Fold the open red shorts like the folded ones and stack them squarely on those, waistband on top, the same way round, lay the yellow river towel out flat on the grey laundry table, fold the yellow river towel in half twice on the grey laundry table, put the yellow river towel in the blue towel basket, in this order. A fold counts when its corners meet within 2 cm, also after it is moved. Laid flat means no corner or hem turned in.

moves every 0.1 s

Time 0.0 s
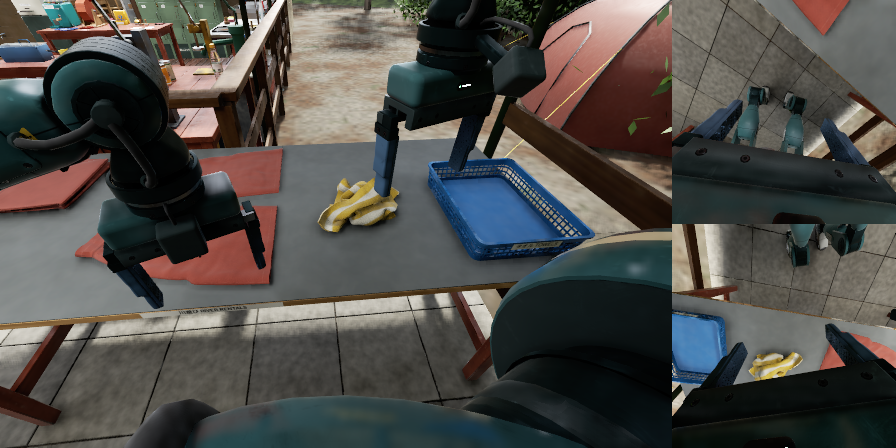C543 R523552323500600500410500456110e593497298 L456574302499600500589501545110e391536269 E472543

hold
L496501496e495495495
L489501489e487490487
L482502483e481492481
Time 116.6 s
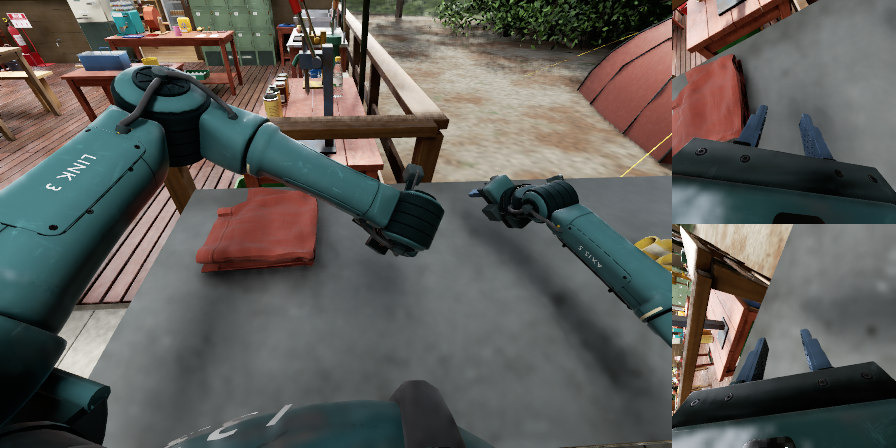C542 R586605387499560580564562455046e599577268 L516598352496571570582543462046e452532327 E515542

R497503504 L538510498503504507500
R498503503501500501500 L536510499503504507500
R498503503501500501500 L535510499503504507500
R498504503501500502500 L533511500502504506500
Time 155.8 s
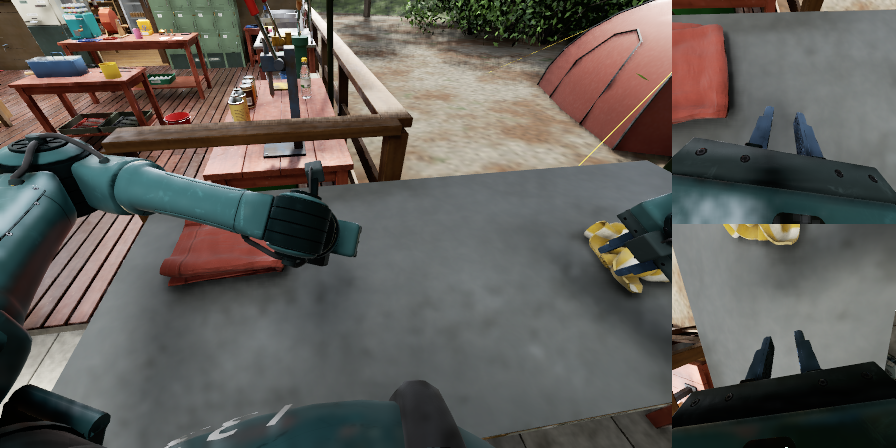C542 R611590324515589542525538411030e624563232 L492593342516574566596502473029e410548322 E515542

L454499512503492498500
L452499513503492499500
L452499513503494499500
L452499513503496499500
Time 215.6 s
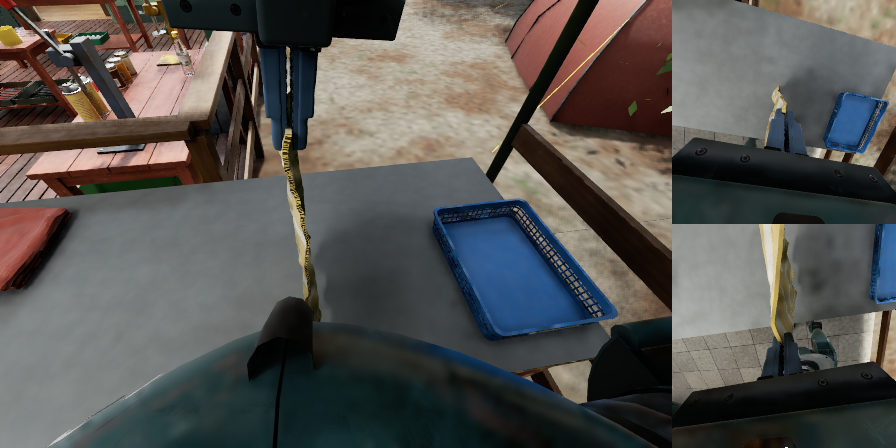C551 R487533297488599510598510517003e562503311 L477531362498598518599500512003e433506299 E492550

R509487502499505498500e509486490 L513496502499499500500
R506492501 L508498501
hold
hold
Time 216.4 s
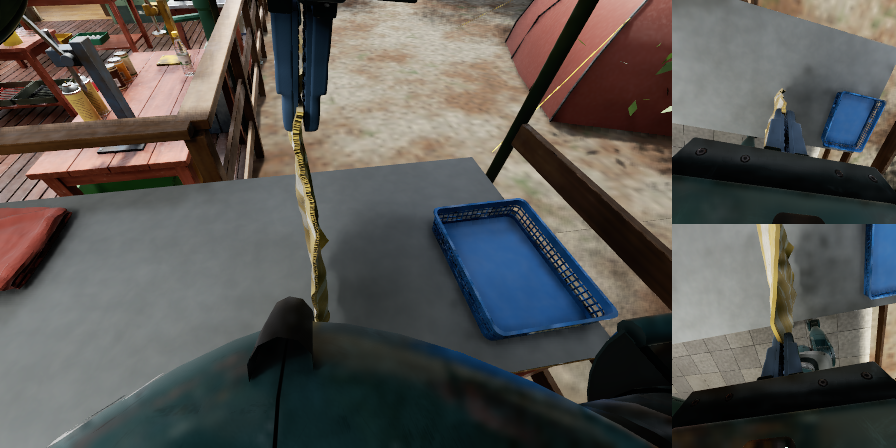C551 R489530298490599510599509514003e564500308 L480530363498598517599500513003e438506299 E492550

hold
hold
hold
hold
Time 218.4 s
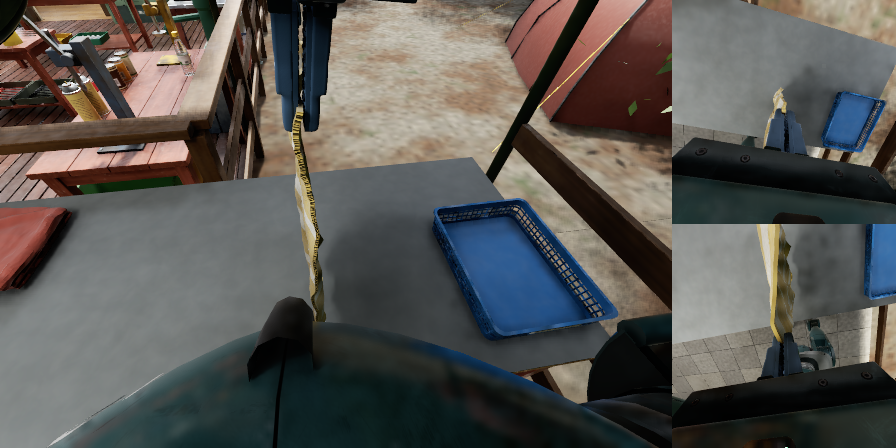C551 R489530298490599510599509514003e564500308 L480530363498598517599500513003e438506299 E492550

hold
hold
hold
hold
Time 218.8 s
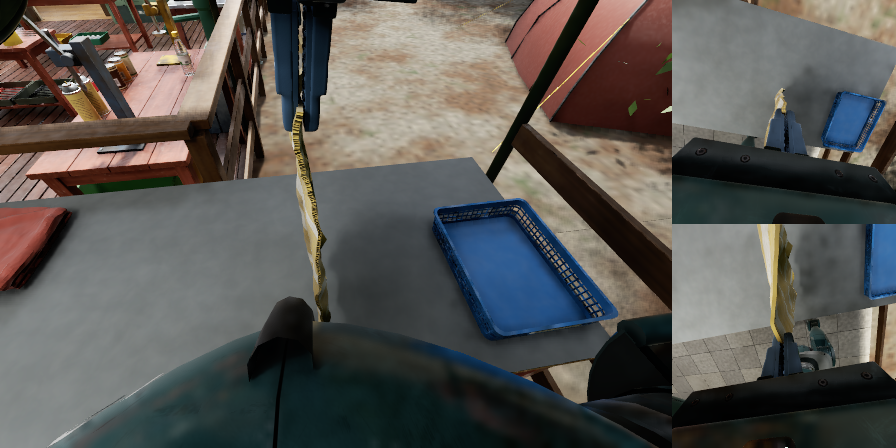C551 R489530298490599510599509514003e564500308 L480530363498598517599500513003e438506299 E492550

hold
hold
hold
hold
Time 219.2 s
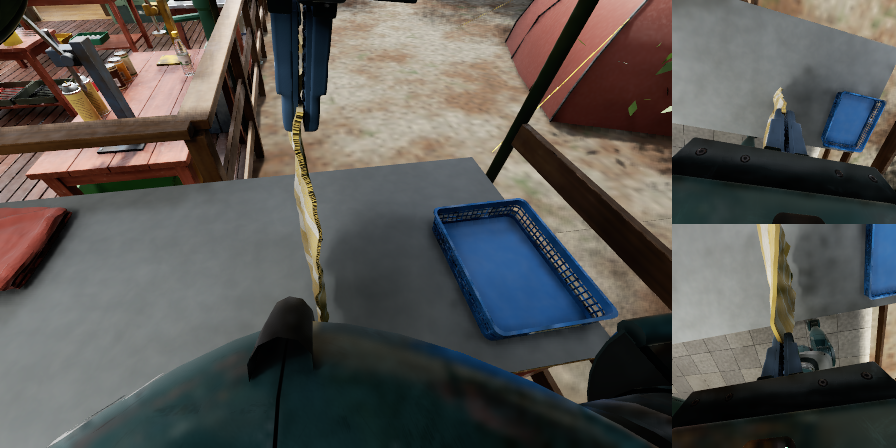C551 R489530298490599510599509514003e564500308 L480530363498598517599500513003e438506299 E492550

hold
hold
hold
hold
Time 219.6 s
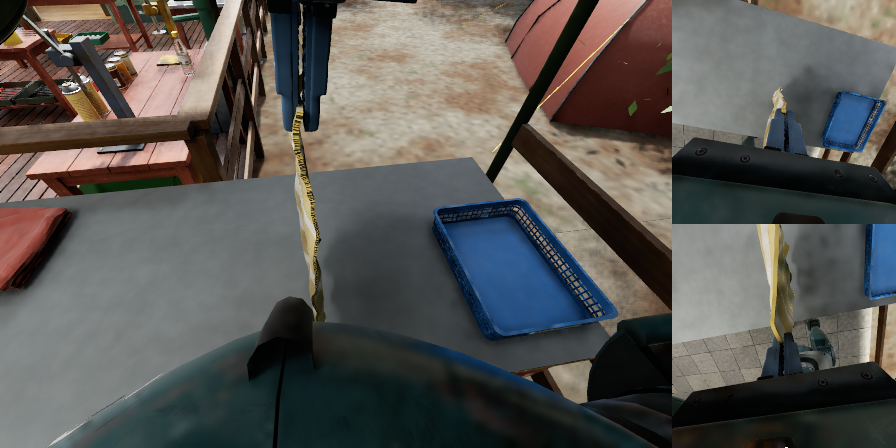C551 R489530298490599510599509514003e564500308 L480530363498598517599500513003e438506299 E492550

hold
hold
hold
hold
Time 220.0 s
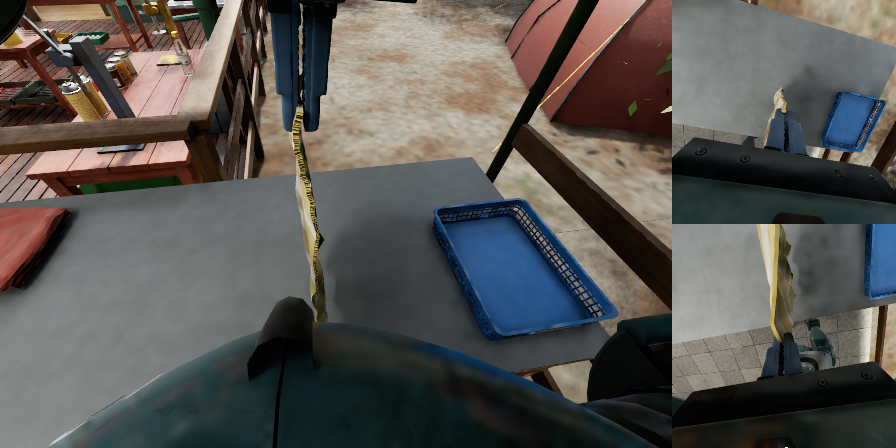C551 R489530298490599510599509514003e564500308 L480530363498598517599500513003e438506299 E492550

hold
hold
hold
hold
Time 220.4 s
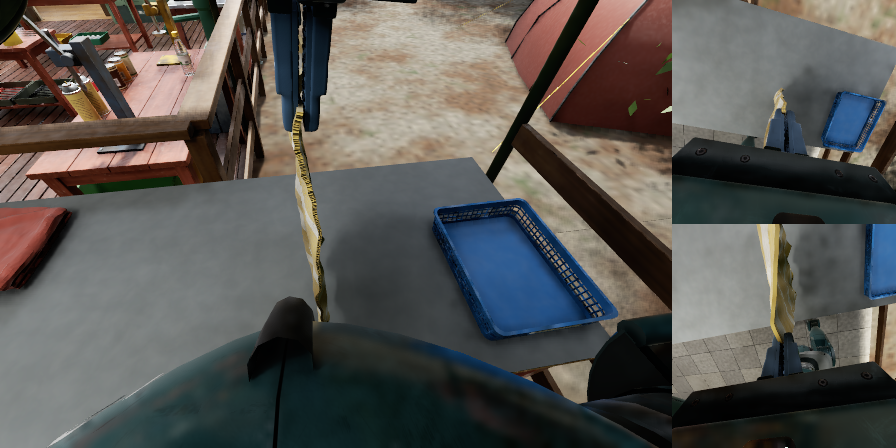C551 R489530298490599510599509514003e564500308 L480530363498598517599500513003e438506299 E492550

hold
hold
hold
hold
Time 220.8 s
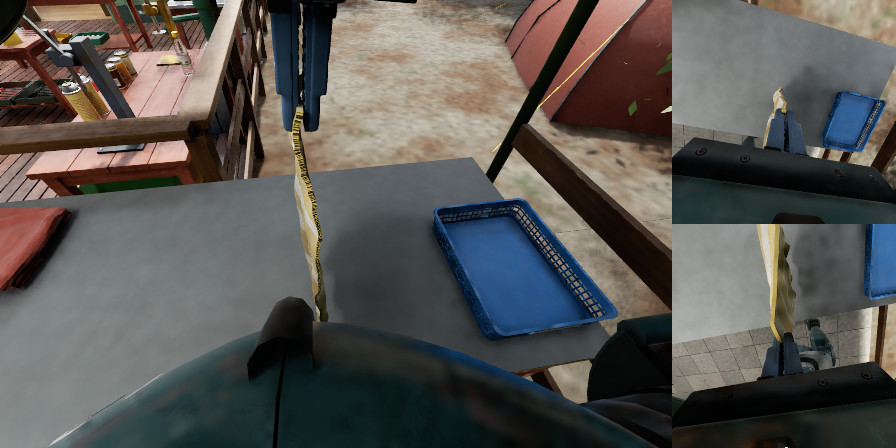C551 R489530298490599510599509514003e564500308 L480530363498598517599500513003e438506299 E492550

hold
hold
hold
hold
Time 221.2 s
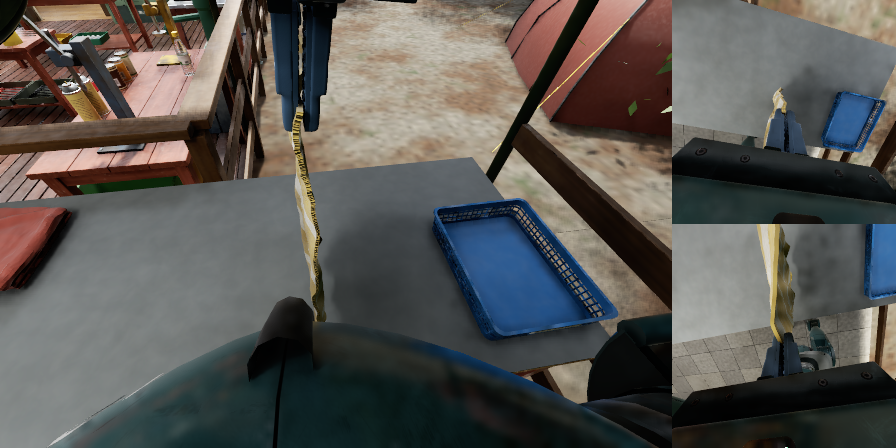C551 R489530298490599510599509514003e564500308 L480530363498598517599500513003e438506299 E492550

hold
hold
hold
R498501498499501500500 L497501498
R495503496 L495503496499500500500
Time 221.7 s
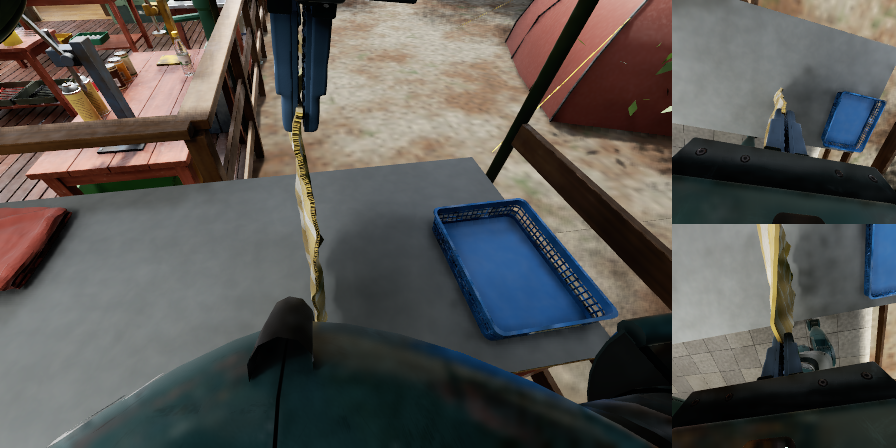C551 R488530297490599509599509513003e563500308 L480530362497598517599500513003e437506299 E492550

R493505494499500499500 L493505495498500499500
R492505493499500499500 L492506495
R492506493499500500500 L491506494499500500500
R492506493498500500500 L491506494498500500500
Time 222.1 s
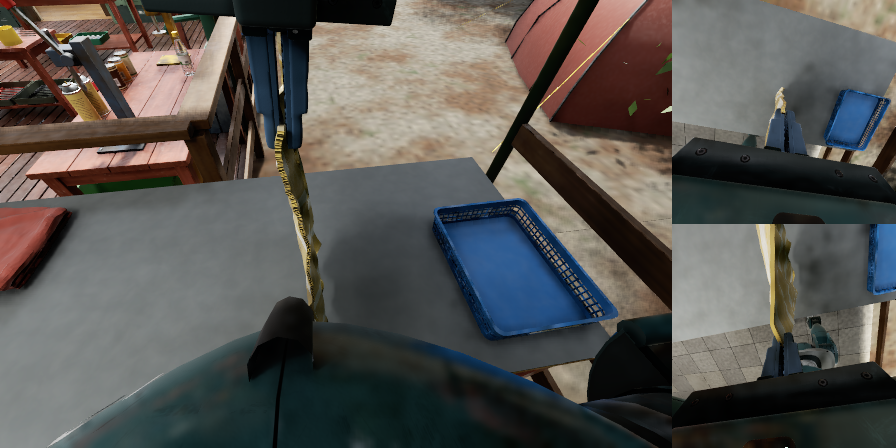C551 R486532295491599508599508513003e560499309 L477533361498599516599500513003e432507300 E492550

R492507493 L491506494
R491508493 L491507494498499499500
R490509493499500499500 L490508494498499499500
R489509493 L490509494498500500500e485500497
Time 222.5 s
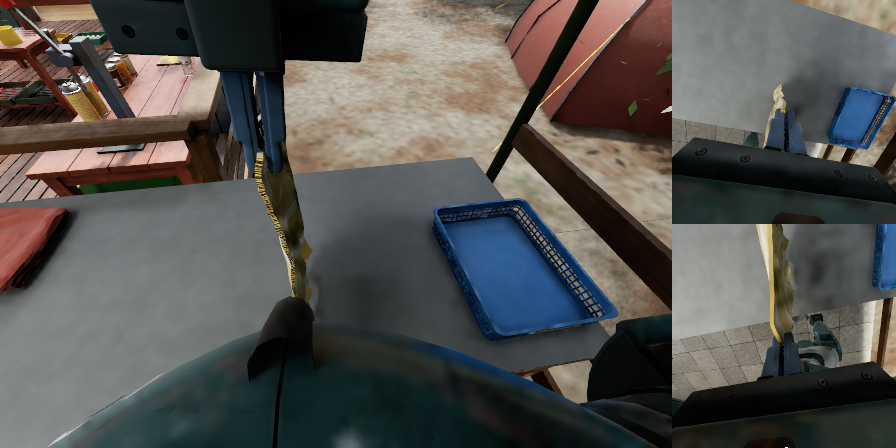C551 R482536292491599506599508513003e556500310 L473536358499599513599500513003e425509300 E492550

R489509494499500500500 L489510494e484496495
R489510494499500500500 L489510494499500500500e484498496
R489511494 L489510494
R488511494499501499500 L488511494498500499500
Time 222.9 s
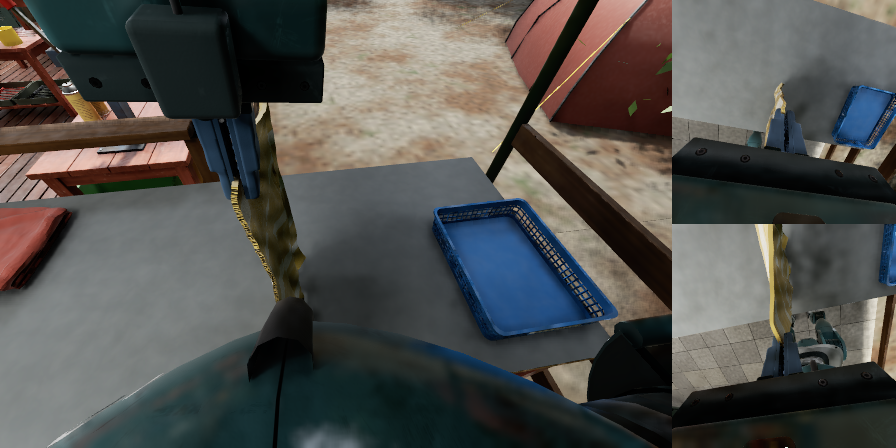C551 R477541290492600504599508513003e551500310 L468540355498599511599500513003e418509298 E492550

R488512494 L487512494
R487512494500500499500 L487512495
R487512494500500499500 L487513495499500500500
R487513494 L487513495498500500500
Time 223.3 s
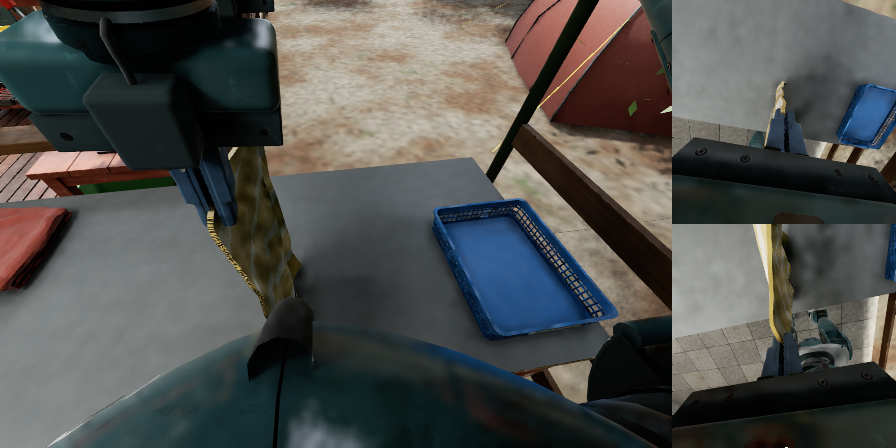C551 R471546287493600504599506513003e545501311 L462546353499600509599500513003e411512298 E492550

R487513495499500499500 L487513496
R486514495 L487514496499499500500
R486514496 L486514497499499500500
R486514496500500499500 L486514497499500500500
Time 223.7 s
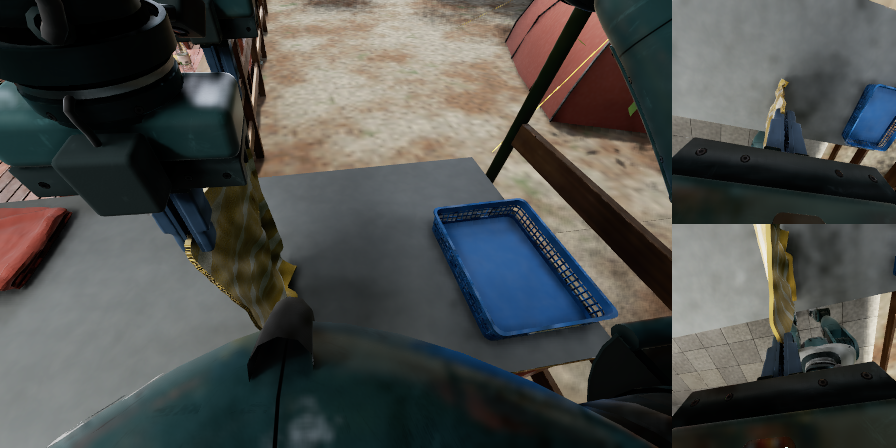C551 R465552285494600503599505513003e538503311 L457552351499600507599500513003e405515296 E492550

R487514496499500499500 L487514497499500500500
R487514497499500499500 L486515498498500500500
R487515498 L486514499
R487515498500500499500 L487514499499500499500
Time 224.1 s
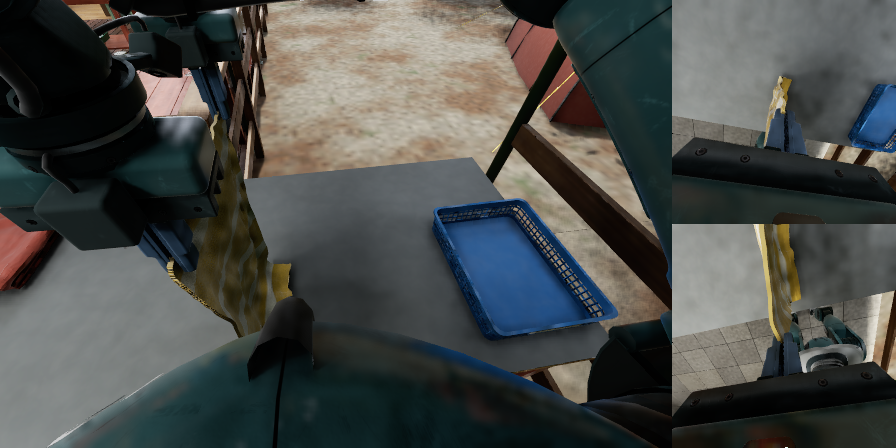C551 R460557284496600502599504513003e532505311 L451557350499600505599500513003e400519295 E492550

R487514499 L488515499
R488514499499500499500 L488515499499500500500
R488514499 L488514500
R489514500 L488514500499500500500
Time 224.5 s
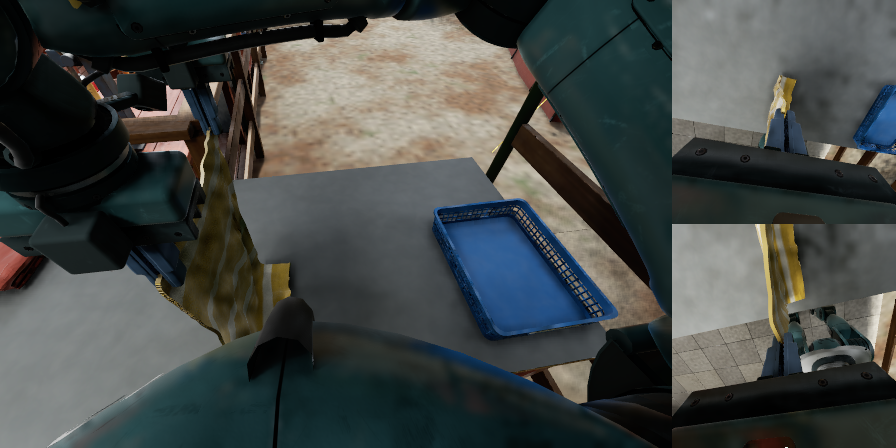C551 R455563284497600501599503513003e526508310 L446563350500600504599500513003e396522294 E492550

R489514501500500499500 L488513501499499500500
R489513501 L489513501
R490513501 L490513501499500500500
R491512501 L491512501
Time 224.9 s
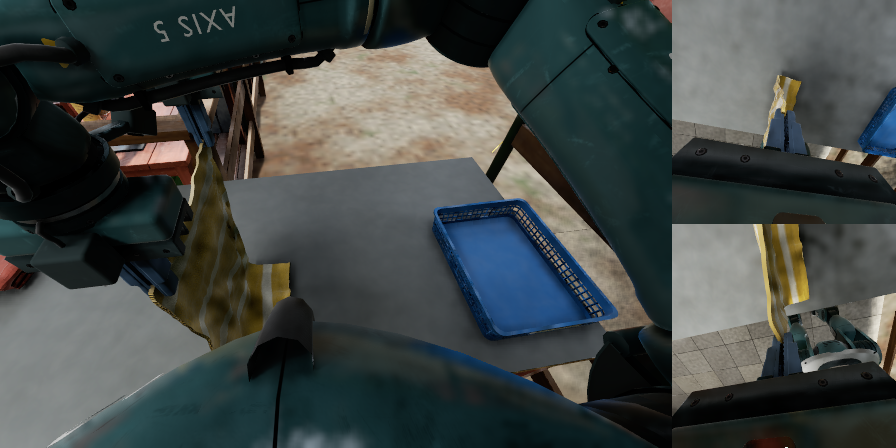C551 R450570284498600501599502513003e521511310 L441570350499600502599500513003e393525292 E492550

R491512501499500499500 L491511502499500499500
R491511502 L492511502
R492510502 L492511502499500500500
R493509502 L493509501
